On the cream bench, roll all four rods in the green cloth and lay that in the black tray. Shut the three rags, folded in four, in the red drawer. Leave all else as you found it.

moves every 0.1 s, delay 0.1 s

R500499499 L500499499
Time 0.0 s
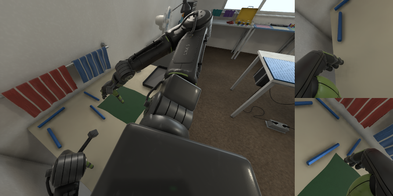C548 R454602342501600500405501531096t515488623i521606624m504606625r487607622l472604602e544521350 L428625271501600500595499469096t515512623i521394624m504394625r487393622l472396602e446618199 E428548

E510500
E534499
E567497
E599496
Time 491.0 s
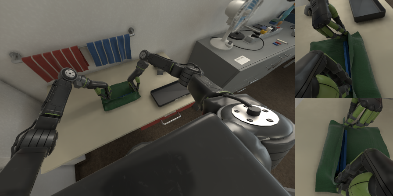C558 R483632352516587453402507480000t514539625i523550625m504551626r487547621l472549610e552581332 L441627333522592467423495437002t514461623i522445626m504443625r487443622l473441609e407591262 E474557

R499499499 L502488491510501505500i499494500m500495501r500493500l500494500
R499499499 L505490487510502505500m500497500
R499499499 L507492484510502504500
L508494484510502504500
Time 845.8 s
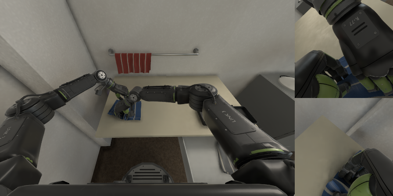C549 R463639333502600502400502499027t515524625i521565625m504567625r488565622l472568609e554568312 L463629356501600498400501499000t517454622i522439625m504439624r488442622l473440609e402570296 E500549

R497498499500500499500t500506500i500495500m500495500r500495500l500495500 L498499498
R498499499t500506500i500494500m500494500r500495500l500495500 L498500498
R498498499500500499500t500506500i500494500m500494500r500495500l500495500 L498500499
R498498499t500506500i500494500m500495500r500495500l500495500
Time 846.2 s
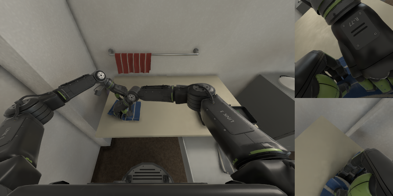C549 R462639333504600502400504499014t515531625i521559626m504561626r488559622l472561609e552567312 L462630356501600498400501499000t517454622i522439625m504439624r488442622l473440609e401571295 E500549

R497498499500500499500t500506500i500494500m500494500r500495500l500495500 L498499499
R497499499t500506500i500494500m500494500r500495500l500495500 L498499499
R498499499500500499500t500506499i500493499m500494499r500495500l500495500e496505498 L498499499
R498499499t500507499i500493498m500494499r500495500l501495500e496507498 L499500499
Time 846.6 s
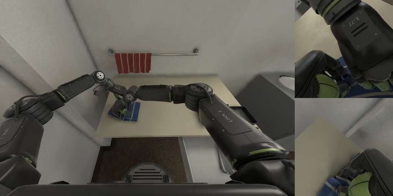C549 R460638333505600502400505499003t515536625i521554626m504555626r488553622l472555609e550567312 L460630356501600498400501499000t517454622i522439625m504439624r488442622l473440609e401571295 E500549

R499499500501500499500t500505499m500493499r500495500l501494500e497505498 L499500499
Rt500505499i500496499r500496500
R500499499500500500500t500511497i499494498m500497498
Rt502523492i499488495m501494496
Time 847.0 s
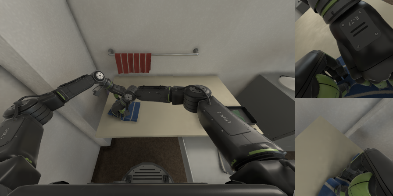C549 R459638333507600502400507499002t515535626i521552626m504552627r488548622l473549609e549569311 L460630356501600498400501499000t517454622i522439625m504439624r488442622l473440609e401571295 E500549

Rt503534485i498482492m501492495
R501499499t504537483i498480491m501490495
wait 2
Ri498479491
R501498499 L501498499t501483492i498512496m500503499r500498500l499498500
R501496499500500501500e502505499 L501497499t500503499i499500499m500495500r500491500l499490501
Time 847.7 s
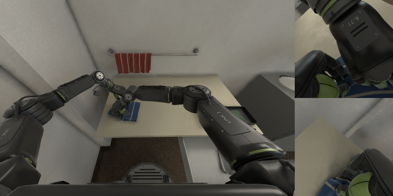C549 R459638333507600502400507499000t515537626i521552626m504552626r488548622l473549609e549569311 L460630356501600498400501499000t517454622i522439625m504439624r488442622l473440609e401571295 E500549

R502494499e505507498 L501495499t499524502i499487500m500486501r500483500l499484500
R503493499500500501500e504505499 L501495499t499530502i500483500m500485501r500486499l500486500
R502492499500500502500 L501495499t499528502i500484501m500488501r500490499l501490499
R502492499 L501495499t499513501r500494499l501494499
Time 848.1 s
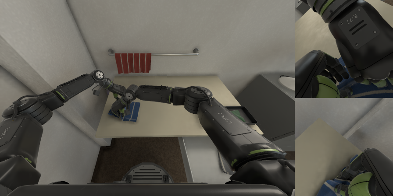C549 R460636333505600502400505499000t516537626i522551626m504553626r488548622l473549609e551571311 L460629356501600498400501499028t516471624i521430625m504427625r488428622l472426610e401570295 E500549

R501493499500500501500 L501495499i500498500r500496500
R501495499
Ll500499500
hold
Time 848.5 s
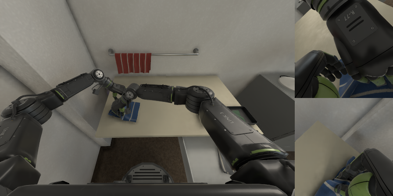C549 R460634333504600502400504499000t516537626i522551626m504553626r488548622l473549609e552570311 L460628356501600498400501499048t515484625i521422625m504422625r488422621l473420609e400570295 E500549

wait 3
L501498499
R501498499501500501500 L500497499
R502497499 L499496499
R503495499 L497494499
R503493499 L496491500
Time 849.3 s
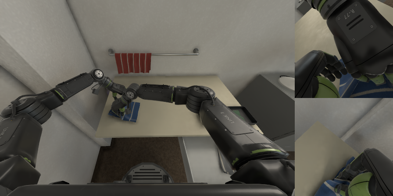C549 R460634333503600502400503499000t516537626i522551626m504553626r488548622l473549609e553570311 L459627356501600498400501499047t515484625i521422625m504422625r488422621l473420609e400570295 E500549

R503492499500500501500 L495489501
R504491499 L493487501e498492501
R504490499500500501500 L492486501e497493499
R504490498 L492487501e498494500
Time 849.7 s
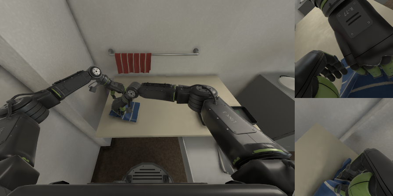C549 R461631333502600502400502499000t516537626i522551626m504553626r488548622l473549609e555569311 L457623357501600498400501499047t515484625i521422625m504422625r488422621l473420609e399567294 E500549

R504490498500500501500 L493487501500500499500e498494500
R504490499 L493487501
R504491499500500501500 L493488501
R504492499 L494488501
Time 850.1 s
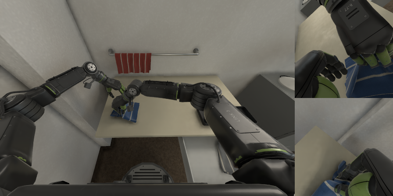C549 R462627333501600502400501499000t516537626i522551626m504553626r488548622l473549609e557567312 L453618358501600498400501499047t515484625i521422625m504422625r488422621l473420609e398565294 E500549

R504493499500500501500 L495490500
R503494499 L497493500
L499495499
L500497499501500500500
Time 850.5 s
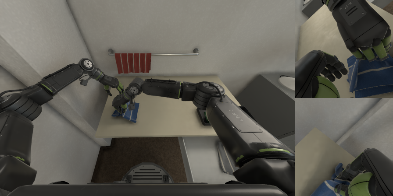C549 R464624333500600502400500499000t516537626i522551626m504553626r488548622l473549609e559566312 L451614358502600498400502499047t515484625i521422625m504422625r488422621l473420609e397563294 E500549

hold
hold
hold
L501499499499499499500t500508500i500492500m500493500r500492500l500494501
L501500499499498496500
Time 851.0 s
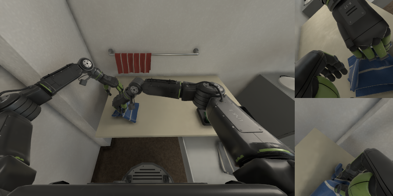C549 R463624333500600502400500499000t516537626i522551626m504553626r488548622l473549609e559566312 L450614358502600498400502499047t515484625i521422625m504422625r488422621l473420609e396563293 E500549

L500500499499497494500
L499500498499496492500l500498499
L498501498499496490500l500498499
L498502499498495488500
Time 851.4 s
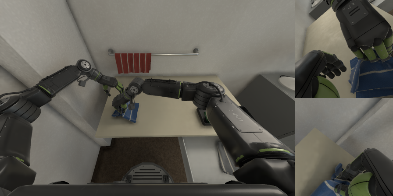C549 R463624333500600502400500499000t516537626i522551626m504553626r488548622l473549609e559566312 L450614358510599497401510494062t515492625i521415625m504415625r488414621l472414610e395565292 E500549

L499501499498495487500
L499501499498495488500
L498502498498494488500
L498502498498494488500
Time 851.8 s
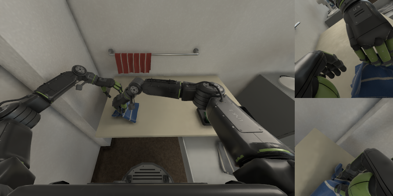C549 R463624333500600502400500499000t516537626i522551626m504553626r488548622l473549609e559566312 L450615358529596495405528486063t515492625i521415625m504415625r488414621l472412609e394570289 E500549

L499502498498495489500
L500501499499496491500
L500501499499497493500
L500500498499498495500
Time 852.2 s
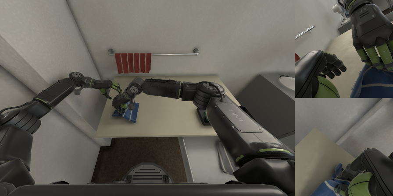C549 R464624333500600502400500499000t516537626i522551626m504553626r488548622l473549609e559566312 L450616358545589496412543478063t515492625i521415625m504415625r488414621l472412609e393575285 E500549

hold
hold
L501499499500500500500
hold
Lt500506500i500494500m500493500r500494500l500494499
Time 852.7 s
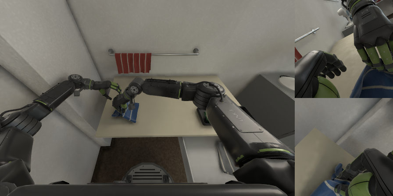C549 R464624333500600502400500499000t516537626i522551626m504553626r488548622l473549609e559566312 L450617358549587496415547476063t515492625i521415625m504415625r488414621l472412609e392576284 E500549

L503500499500500501500t500507500i500492500m500492500r500492500l500493498
L506502499499499502500e501496503
L509504498499499504500
L510505498499499506500
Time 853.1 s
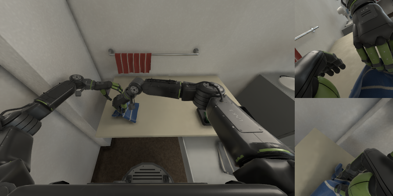C549 R464624333500600502400500499000t516537626i522551626m504553626r488548622l473549609e559566312 L451618358547588495414544475077t515499625i521407625m504408625r488407621l472405607e393576285 E500549

L511508498498499507500
L512510499498498507500
L512510499498498508500
L511510498498499508500
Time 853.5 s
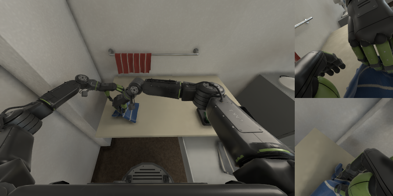C549 R464624333500600502400500499000t516537626i522551626m504553626r488548622l473549609e559566312 L455623357538592493411535472077t515499625i521407625m504407625r488406621l472405607e393575286 E500549

L509510498499499508500
L508511498499499508500
L507509498500500508500
L506507498500500507500
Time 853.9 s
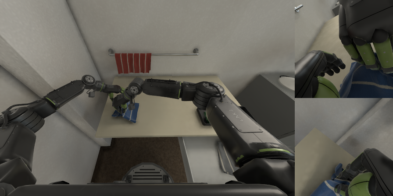C549 R463624333500600502400500499000t516537626i522551626m504553626r488548622l473549609e559566312 L458628357526596491407523470077t515499625i521407625m504407625r488406621l472405607e395574288 E500549

L504506498500500505500
L503504498500500503500
L502501498500500502500
L501499499
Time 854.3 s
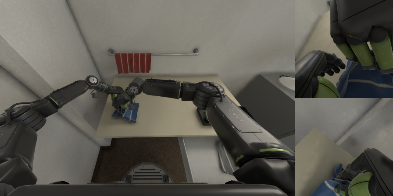C549 R463624333500600502400500499000t516537626i522551626m504553626r488548622l473549609e559566312 L459631356520598491406516470077t515499625i521407625m504407625r488406621l472405607e396574289 E500549

hold
hold
L501499499t500495500i500507500m500506500r500506500l500503501
L502499499500501501500t500489500i500513500m500512500r500512500l500509502
L503500499500502502500i500513500m500512500r500512500l500511502
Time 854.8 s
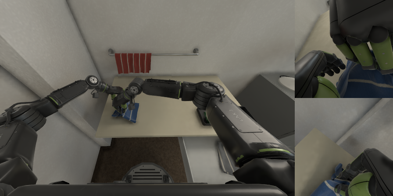C549 R463624333500600502400500499000t516537626i522551626m504553626r488548622l473549609e559566312 L459631356519598491406516470072t515497625i521410625m504410625r488409621l472407608e396573289 E500549

L503500499501502502500t500490500i500513500m500512500r500512500l500515501
L503500499501502502500t500490500i500512500m500512500r500512500l500513500
L504499499500503503500t500490500i500512500m500512500r500512500l500512500
L504499499500503503500t500491500i500507500m500510500r500511500l500505500
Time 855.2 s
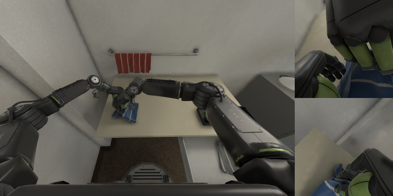C549 R463624333500600502400500499000t516537626i522551626m504553626r488548622l473549609e559566312 L460631356516598491404513474043t515484625i521427625m504426625r488425622l472424609e397573290 E500549

L504500499500503503500t500490500i500505500m500505500r500505500l500505500
L504501499500503503500t501496499m500501500r500506500l500507500
L504500499501503503500t502484496i500510498m501505499r500506500l500509500
L504500499501503503500t503475491i500516495m501509497r500507500l500508500
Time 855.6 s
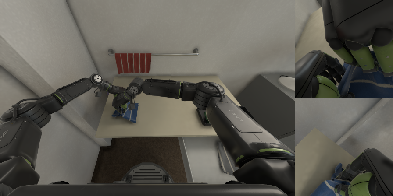C549 R463624333500600502400500499000t516537626i522551626m504553626r488548622l473549609e559566312 L461632356511599491403509478027t515475624i521434625m504433625r488434622l472432609e399573293 E500549

L504500499500503502500t502478493i500514496
L504500499500503502500t501490497i500507499m500505499r500504500l500503500
L504500499501503503500t500500501i499503500r500504500l501503500
L504500498501503503500t499503501i499502500m500501501r500504500l500503500
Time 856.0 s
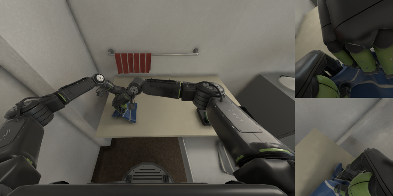C549 R463624333500600502400500499000t516537626i522551626m504553626r488548622l473549609e559566312 L462633357507599491402505483003t517459620i521443624m504440623r488441622l472439609e401572294 E500549

L504500498500503503500t499504502i500501500m500501501r500504500l500504500
L503500499500503503500t499505502
L503500499t499505502i500499501r500502500
L503500499500501501500i500499501r500502500l500502500
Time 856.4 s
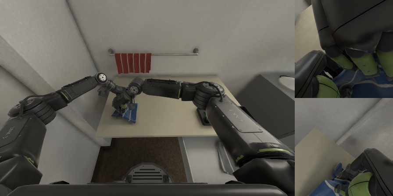C549 R463624333500600502400500499000t516537626i522551626m504553626r488548622l473549609e559566312 L463633356502600491401501487007t515464623i521444624m504441624r488445622l472443609e403572296 E500549

L502500499500501501500t500503501
L501499499501501501500
L501498499r500501500
hold
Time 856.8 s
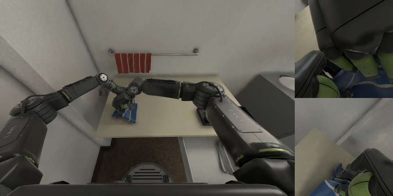C549 R463624333500600502400500499000t516537626i522551626m504553626r488548622l473549609e559566312 L464634356501600492401500489011t515468624i521443625m504442624r488447622l472445609e403572296 E500549

Lt500501500
hold
Lt500499500i500501500m500501500
Lt501489497i500506498m500503499
Lt502479493i499511496m500506498
Lt503473488i499514494m500508497l501501500
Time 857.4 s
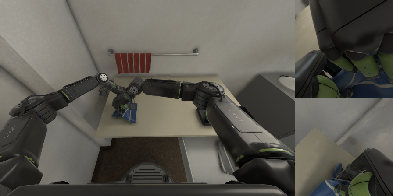C549 R463624333500600502400500499000t516537626i522551626m504553626r488548622l473549609e559566312 L464633356501600492401500488004t515463623i521446624m504443624r488447622l472445609e403571296 E500549

Lt503477490i499513495r500501500
L500499499i499514495m500506498l500502500
L500499499499500500500t503477490m500506498r500502500l500502500
Lt503476489i499516494m500508498r500502500l500503500
Lt504475488r500503500
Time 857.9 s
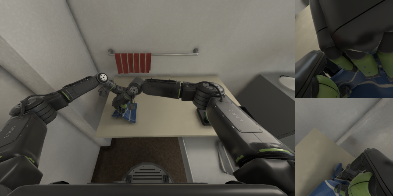C549 R463624333500600502400500499000t516537626i522551626m504553626r488548622l473549609e559566312 L464634356501600491401500488001t515461623i520445625m504446624r488448622l472446609e404572296 E500549

Li501517493m501508497l500502500
Lt504474488r500502500l500502500
Li500518493
Lt502473488m500508496r500501500
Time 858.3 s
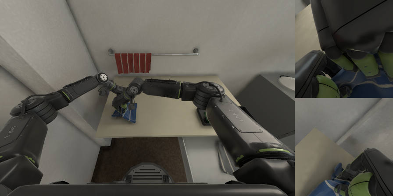C549 R463624333500600502400500499000t516537626i522551626m504553626r488548622l473549609e559566312 L464634356501600491401500488000t517462623i523446625m504447625r488451622l472449609e404572296 E500549

Lr500501500
Lt504472487m500508496r500501500l500501500
Lt504472487i502519492m501509496r500501500
hold
R501498499 L501498499
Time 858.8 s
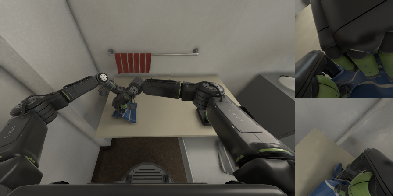C549 R463624333500600502400500499000t516537626i522551626m504553626r488548622l473549609e559566312 L464633356501600491401500488000t514462623i516446626m504448624r487453622l472451609e404572296 E500549

R501497499 L501497499501500500500
R501496499 L501494499502501500500
R501495498 L500491499502502501500e499493502
R501494498 L500489499502503501500
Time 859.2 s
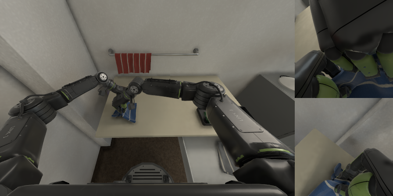C549 R463623333500600502400500499000t516537626i522551626m504553626r488548622l473549609e559566312 L464632356501600492401500489000t514462623i516446626m505448625r488453622l472451609e403571296 E500549

R501493499 L501487499503503500500
R501492499 L501486499503503500500
R501492499 L500486499502503501500
R501493499 L500486499501502501500
